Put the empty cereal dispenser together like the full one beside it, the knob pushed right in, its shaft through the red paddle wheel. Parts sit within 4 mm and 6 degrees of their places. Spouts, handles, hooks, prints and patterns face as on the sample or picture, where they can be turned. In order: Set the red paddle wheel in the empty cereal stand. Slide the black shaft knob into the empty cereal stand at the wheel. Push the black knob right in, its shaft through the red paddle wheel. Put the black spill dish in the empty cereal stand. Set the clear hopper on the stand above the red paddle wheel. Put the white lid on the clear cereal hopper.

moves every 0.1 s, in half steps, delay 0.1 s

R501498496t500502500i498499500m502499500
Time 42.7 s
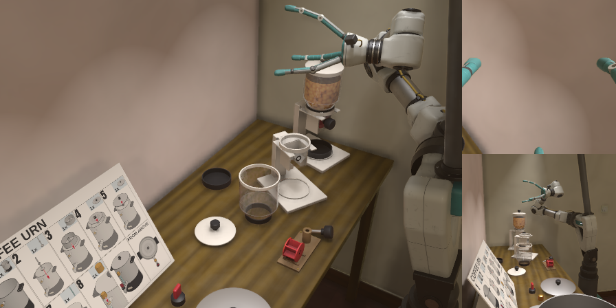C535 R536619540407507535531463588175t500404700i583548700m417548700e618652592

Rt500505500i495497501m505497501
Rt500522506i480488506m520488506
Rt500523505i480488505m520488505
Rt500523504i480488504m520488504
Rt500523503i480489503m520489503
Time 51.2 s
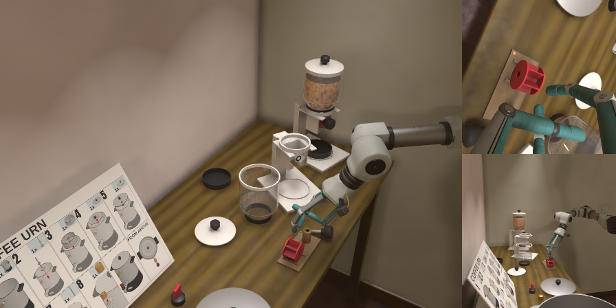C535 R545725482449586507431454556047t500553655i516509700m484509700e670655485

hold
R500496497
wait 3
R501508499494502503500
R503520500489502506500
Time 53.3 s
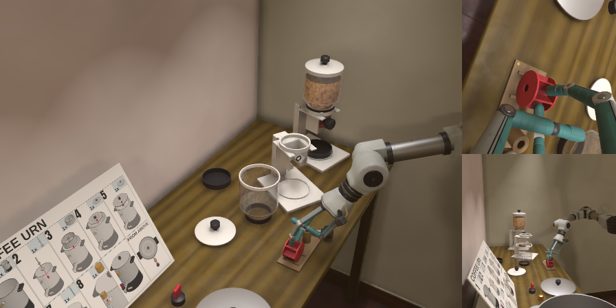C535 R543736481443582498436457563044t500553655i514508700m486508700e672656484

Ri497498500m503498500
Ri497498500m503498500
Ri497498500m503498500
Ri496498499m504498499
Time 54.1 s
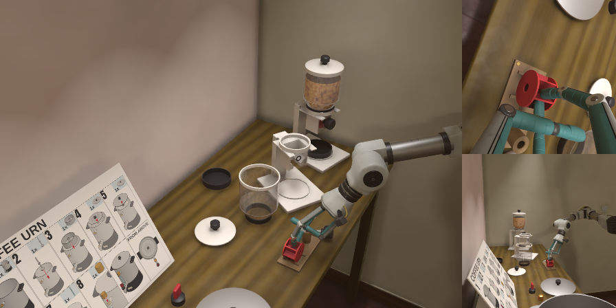C535 R543736481443582498436457563034t500553655i507504700m493504700e671656484

R501478499i497498500m503498500
R501458499
R501422499m504499499e513500493
R501400501501502499500i496500498m505500498e511502494
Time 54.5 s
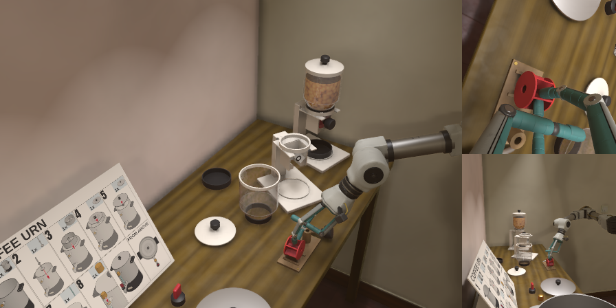C535 R543733481443582498436457563032t500553655i507502700m493503700e672656484

R503398517503504497500i496502499m504501499
R503408537504506496500
R503420565504510493500
R503424585507514490500
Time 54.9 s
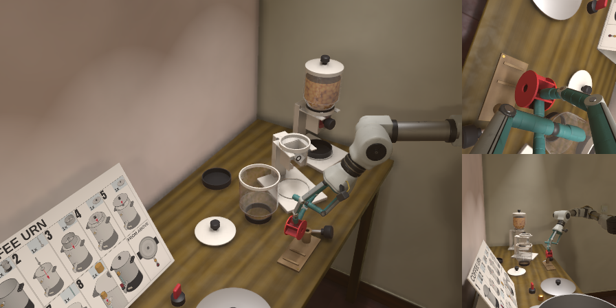C535 R544717485445583501436457564033t500553655i506504700m494504700e673655483

R505424600510520487500
R505422603511522486500
R505420603511524486500e453492521
R503420605511524486500e448496524
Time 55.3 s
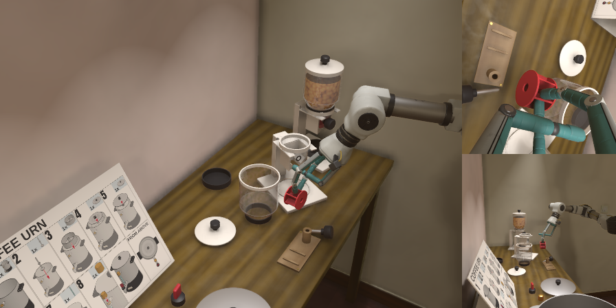C535 R545704502452587510440459569033t500553655i506504700m494504700e669653485

R503420605513524487500e442498524
R505420606513524487500e436498524
R505424606514524486500e434502524
R505428609515526487500e427508526
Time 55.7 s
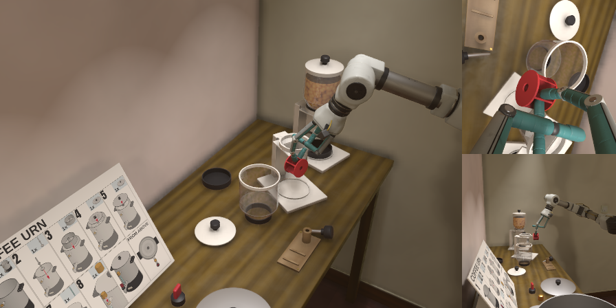C535 R546691522461589522447459574033t500553655i506504700m494504700e660652489

R505438615515526487500
R505450615514524489500
R505474606513522490500
R505498592513518490500
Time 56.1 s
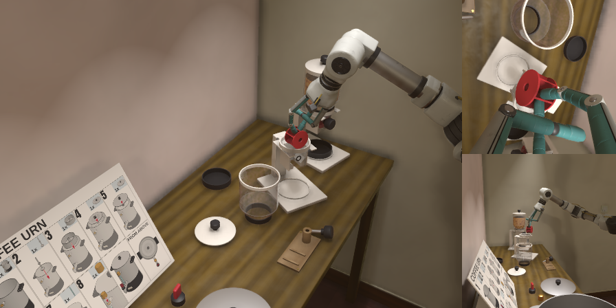C535 R547681542472590533454457578033t500553655i506504700m494504700e647654494

R506514568513514493500
R504520544510510496500
R502512521507506499500
R501504507
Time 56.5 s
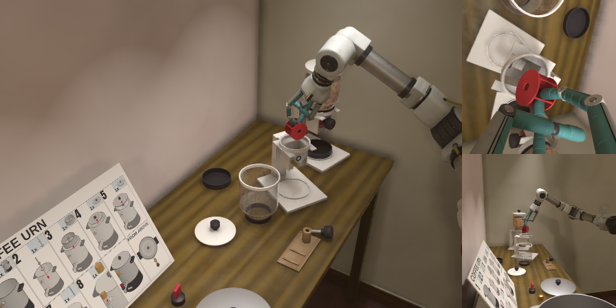C535 R549684554478589540459455579033t500553655i506504700m494504700e640657495

hold
hold
hold
R501510496501498501500
R503524494504494501500
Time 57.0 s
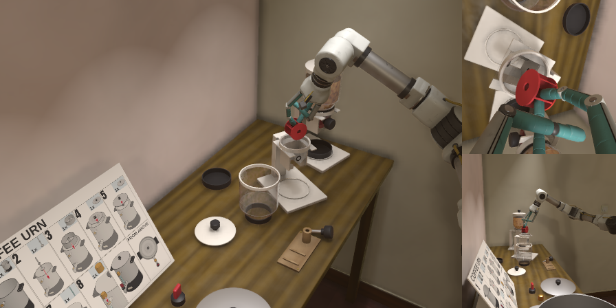C535 R548685555479589541459454579033t500553655i506504700m494504700e640656495

R504532496504494501500
R504530496501494501500
R503526497
R501526496
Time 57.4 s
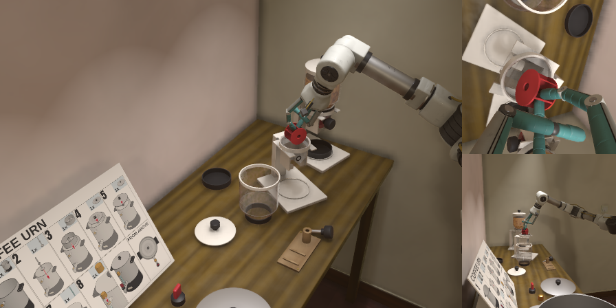C535 R548690555477588542457452577033t500553655i506504700m494504700e645654494

R503524497
R503524497
R503526497
R503526497
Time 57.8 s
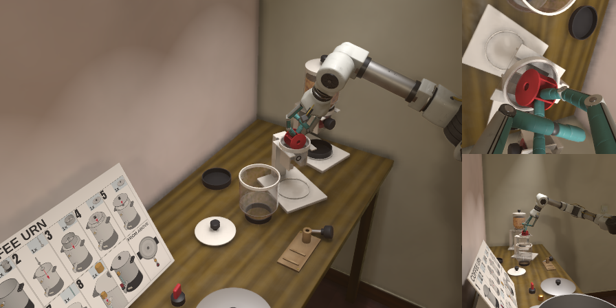C535 R549694555477588542457452577033t500553655i506504700m494504700e647653493

R503524497
R501524496
R500524497e501512501
R501526496
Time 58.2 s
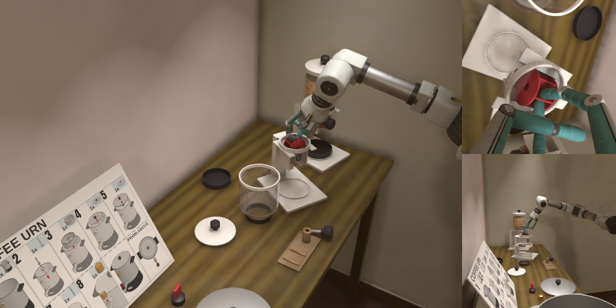C535 R549699555477588542457452577033t500553655i506504700m494504700e648652493

R501524499
R501524499
R503524497
R501524496
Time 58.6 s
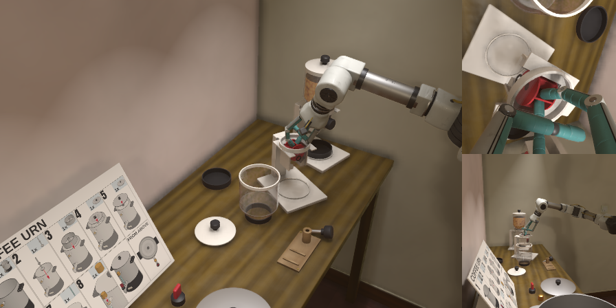C535 R549704555477588542457452577033t500553655i506504700m494504700e649653493

R501516496
hold
hold
hold
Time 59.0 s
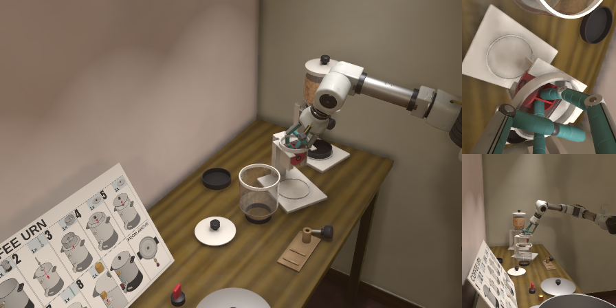C535 R549708555477588542457452577033t500553655i506504700m494504700e649653493

Ri502501499m498501499
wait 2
Ri503502501m497502501
Ri503501501m497502501
Ri503501500m497501500
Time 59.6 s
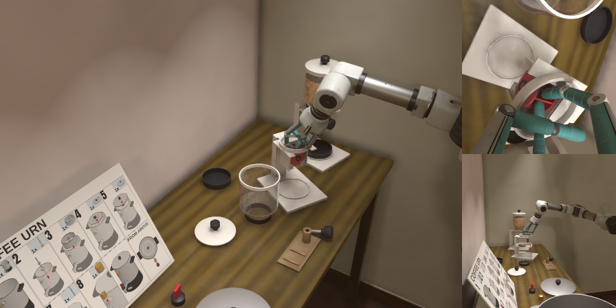C535 R549708555477588542457452577038t500553655i509506700m491506700e649653493

hold
hold
hold
R501480499
R501464499
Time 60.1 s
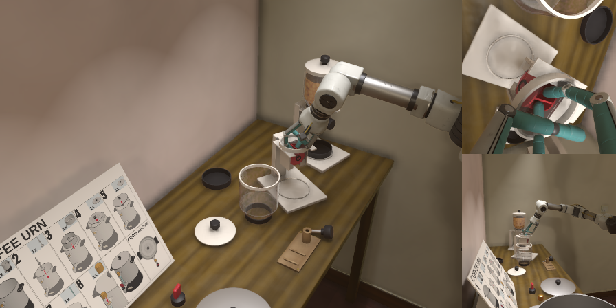C535 R549708555477588542457452577040t500553655i511507700m489506700e649653493

R501444499
R503434497
R503430497
R503436497
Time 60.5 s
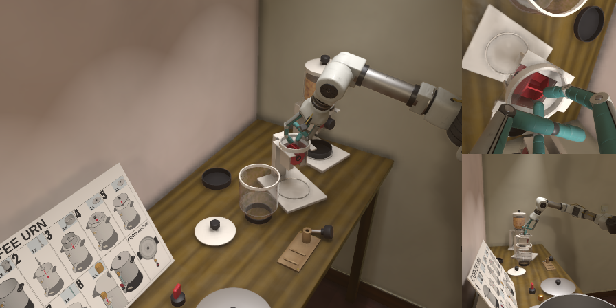C535 R549699555477588541457452577041t500553655i511507700m488506700e648653493

R503458497
R501478499
hold
hold
